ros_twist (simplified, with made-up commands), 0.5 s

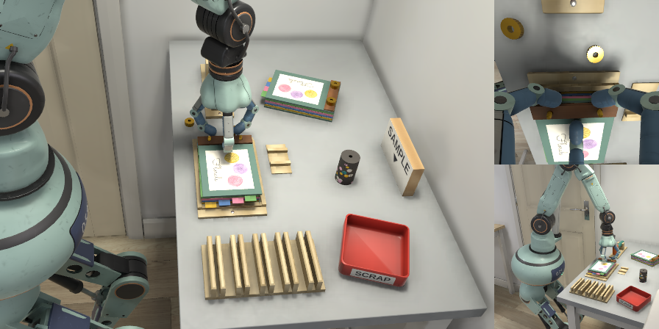R 318 96 834, 4 -8 -100, 85 -52 7, 40, tips 0 -28 132, 24 14 132, -25 14 132. Base. Camera 199 -667 1558, 15 68 -72, 99 -14 7

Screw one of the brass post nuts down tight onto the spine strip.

twist: {linear: {x: -0.011, y: 0.015, z: 0.075}, angular: {x: 0.02, y: 0.08, z: 0.75}}
gripper: {position: 0.040}
thumb: {thumb_x: 0.000, thumb_y: 0.000, thumb_z: 0.000}
index: {index_x: 0.000, index_y: 0.000, index_z: 0.000}
middle: {middle_x: 0.000, middle_y: 0.000, middle_z: 0.000}
cmd_vel: {linear: {x: 0.000, y: 0.000}, angular: {z: 0.000}}
